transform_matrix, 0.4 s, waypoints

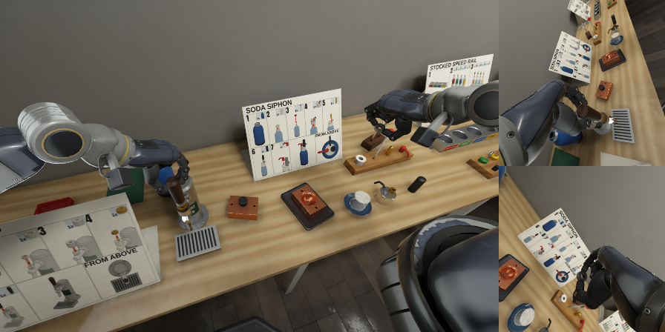R 420 -458 377, 27 -20 -94, 94 27 21, 9, tips 17 30 106, 18 62 108, 6 45 64, -10 42 58, -22 41 52. L 449 55 322, 0 0 -100, -47 88 0, 24, tips 16 -27 124, 24 -66 125, 6 -66 125, -10 -42 57, -22 -41 51. Base. Head -17 49. Camera 107 -24 726, 63 -20 -75, -30 -95 0
right matrix: -0.213 0.939 0.270 0.420 0.941 0.272 -0.203 -0.458 -0.264 0.210 -0.941 0.377; gripper: 0.009; thumb: 0.017 0.030 0.106; index: 0.018 0.062 0.108; middle: 0.006 0.045 0.064; ring: -0.010 0.042 0.058; little: -0.022 0.041 0.052
left matrix: -0.883 -0.470 -0.002 0.449 -0.470 0.883 0.004 0.055 0.000 0.005 -1.000 0.322; gripper: 0.024; thumb: 0.016 -0.027 0.124; index: 0.024 -0.066 0.125; middle: 0.006 -0.066 0.125; ring: -0.010 -0.042 0.057; little: -0.022 -0.041 0.051
base: 0.000 0.000 0.000
head: -0.302 0.850

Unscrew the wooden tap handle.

right matrix: -0.213 0.939 0.270 0.421 0.940 0.272 -0.204 -0.458 -0.265 0.210 -0.941 0.376; gripper: 0.005; thumb: 0.017 0.032 0.105; index: 0.019 0.057 0.106; little: -0.021 0.041 0.052
left matrix: -0.390 -0.921 -0.007 0.450 -0.921 0.390 0.004 0.055 -0.001 0.008 -1.000 0.321; gripper: 0.010; thumb: 0.017 -0.043 0.120; index: 0.022 -0.056 0.122; middle: 0.006 -0.059 0.122; ring: -0.011 -0.043 0.056; little: -0.021 -0.041 0.051
head: -0.299 0.848
